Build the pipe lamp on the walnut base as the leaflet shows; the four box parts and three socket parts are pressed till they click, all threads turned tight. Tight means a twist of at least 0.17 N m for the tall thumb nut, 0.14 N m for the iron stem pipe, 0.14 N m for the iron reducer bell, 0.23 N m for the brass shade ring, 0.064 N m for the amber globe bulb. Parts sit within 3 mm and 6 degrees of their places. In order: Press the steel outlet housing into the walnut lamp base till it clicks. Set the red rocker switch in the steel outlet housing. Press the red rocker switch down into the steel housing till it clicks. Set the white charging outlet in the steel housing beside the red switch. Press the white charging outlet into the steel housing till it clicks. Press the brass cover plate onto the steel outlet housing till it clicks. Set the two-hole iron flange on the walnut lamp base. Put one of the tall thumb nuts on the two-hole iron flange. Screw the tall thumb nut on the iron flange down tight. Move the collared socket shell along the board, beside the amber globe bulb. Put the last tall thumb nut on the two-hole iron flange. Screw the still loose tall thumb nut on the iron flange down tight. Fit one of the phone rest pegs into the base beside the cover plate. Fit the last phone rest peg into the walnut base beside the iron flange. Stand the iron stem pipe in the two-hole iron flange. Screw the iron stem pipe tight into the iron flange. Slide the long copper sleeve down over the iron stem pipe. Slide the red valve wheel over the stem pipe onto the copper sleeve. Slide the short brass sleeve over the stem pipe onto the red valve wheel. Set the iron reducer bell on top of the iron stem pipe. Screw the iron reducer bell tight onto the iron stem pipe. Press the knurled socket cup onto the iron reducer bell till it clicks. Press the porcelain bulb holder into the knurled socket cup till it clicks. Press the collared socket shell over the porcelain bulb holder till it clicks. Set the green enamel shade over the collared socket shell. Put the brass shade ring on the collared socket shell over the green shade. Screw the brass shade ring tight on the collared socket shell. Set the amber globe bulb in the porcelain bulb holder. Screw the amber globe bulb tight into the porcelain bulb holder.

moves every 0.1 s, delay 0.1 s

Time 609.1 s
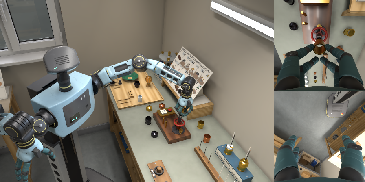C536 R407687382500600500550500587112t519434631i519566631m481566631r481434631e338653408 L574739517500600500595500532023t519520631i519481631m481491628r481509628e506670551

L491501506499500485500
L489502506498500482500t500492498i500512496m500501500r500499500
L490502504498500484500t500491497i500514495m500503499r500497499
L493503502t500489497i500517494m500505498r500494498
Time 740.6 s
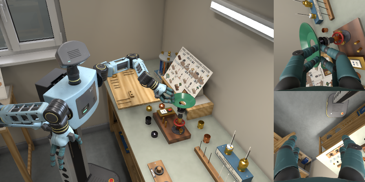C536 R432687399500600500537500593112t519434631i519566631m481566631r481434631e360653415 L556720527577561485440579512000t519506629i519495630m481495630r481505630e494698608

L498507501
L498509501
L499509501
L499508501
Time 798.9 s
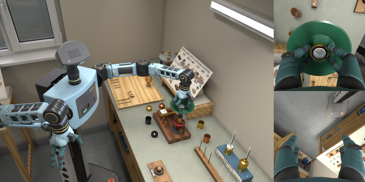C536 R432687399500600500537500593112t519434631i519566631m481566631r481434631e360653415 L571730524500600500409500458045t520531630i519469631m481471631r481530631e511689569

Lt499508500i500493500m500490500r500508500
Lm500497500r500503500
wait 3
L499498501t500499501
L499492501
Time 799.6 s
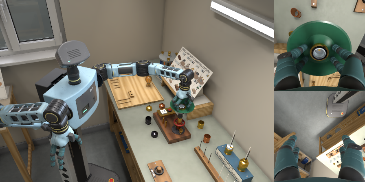C536 R432687399500600500537500593112t519434631i519566631m481566631r481434631e360653415 L571730524500600500409500459060t519539631i519462631m481462631r481538631e511689569

L498483501
L497473505500499499500
L495467512500498499500
L489472531500496500500
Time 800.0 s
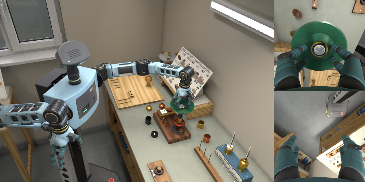C536 R432687399500600500537500593112t519434631i519566631m481566631r481434631e360653415 L571723525501600500409501458060t519538631i519462631m481462631r481538631e511686569

L483483551500495500500
L478493568500493500500
L475499577500492501500
L474504580500491501500
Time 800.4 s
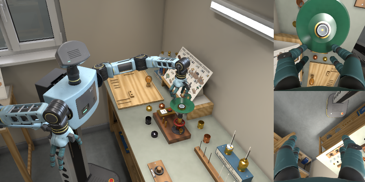C536 R432687399500600500537500593112t519434631i519566631m481566631r481434631e360653415 L565719544501600500412501452060t519538631i519462631m481462631r481538631e506687588

L474509580500490501500
L474516578500490501500
L474521577500490501500
L474524577500490501500
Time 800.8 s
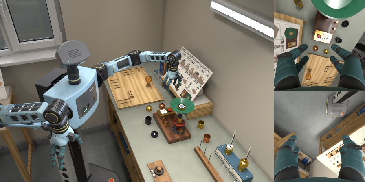C536 R432687399500600500537500593112t519434631i519566631m481566631r481434631e360653415 L558722566501600500418501443060t519538631i519462631m481462631r481538631e498690604

L474525577500490501500
L474525576500489501500
L474525575500489501500
L475526575501489501500
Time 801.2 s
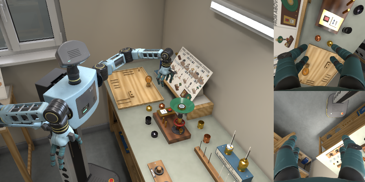C536 R432687399500600500537500593112t519434631i519566631m481566631r481434631e360653415 L549732595501600499426500433060t519538631i519462631m481462631r481538631e479693621

L475525575501490500500
L475525575501490500500
L474525575501490500500
L474525575501490500500e470501511
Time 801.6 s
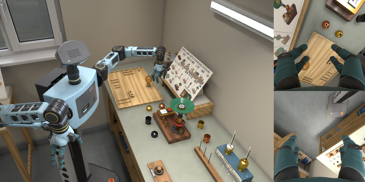C536 R432687399500600500537500593112t519434631i519566631m481566631r481434631e360653415 L541741620500600499434500425060t519538631i519462631m481462631r481538631e465693628

L475524574501491500500e475502508
L476523570500492500500
L478521565500492500500
L480519557501493500500
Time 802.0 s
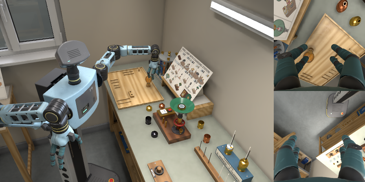C536 R432687399500600500537500593112t519434631i519566631m481566631r481434631e360653415 L533749643500600499442499418060t519538631i519462631m481462631r481538631e458693630

L483516550501494500500
L486514542501496500500
L489512534501497499500
L492512523
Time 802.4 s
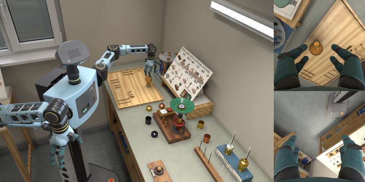C536 R432687399500600500537500593112t519434631i519566631m481566631r481434631e360653415 L528754659500600499447499415060t519538631i519462631m481462631r481538631e458693630

L495511514
L497508506501499500500
hold
hold
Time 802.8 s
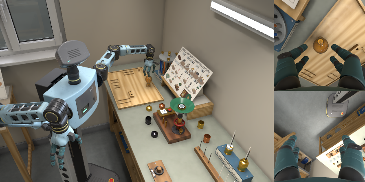C536 R432687400500600500537500593112t519434631i519566631m481566631r481434631e360653415 L527757663500600500448500415060t519538631i519462631m481462631r481538631e458693630

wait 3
L500499498
L500499497
hold
hold
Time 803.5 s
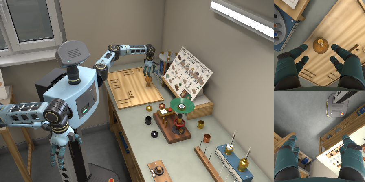C536 R432687399500600500537500593112t519434631i519566631m481566631r481434631e360653415 L527757662500600500448500414060t519538631i519462631m481462631r481538631e458693630

hold
hold
L498507498
L498514497
L497522497
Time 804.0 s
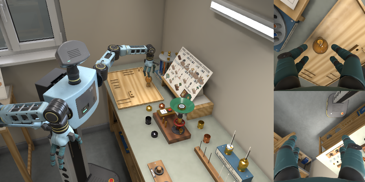C536 R432687399500600500537500593112t519434631i519566631m481566631r481434631e360653415 L527758662500600500448500414060t519538631i519462631m481462631r481538631e458693630

L497525498
L498525499
L499521499500501500500
L499514499
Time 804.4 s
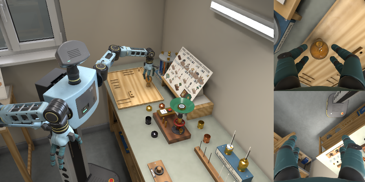C536 R432687399500600500537500593112t519434631i519566631m481566631r481434631e360653415 L527766661500600500448500414060t519538631i519462631m481462631r481538631e459694630

L499508499
L499503499500500500500
hold
hold
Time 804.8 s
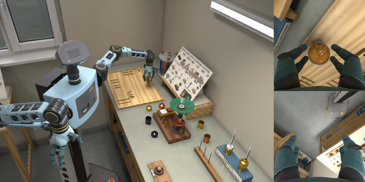C536 R432687399500600500537500593112t519434631i519566631m481566631r481434631e360653415 L527770661500600500448500415060t519538631i519462631m481462631r481538631e460694629

Lt500494500i500506500m500506500r500494500
Lt500488500i500512500m500512500r500488500
Lt500488500i500512500m500512500r500488500
Lt500498500i500502500m500502500r500498500
Lt500496499i500507499m500507499r500493499
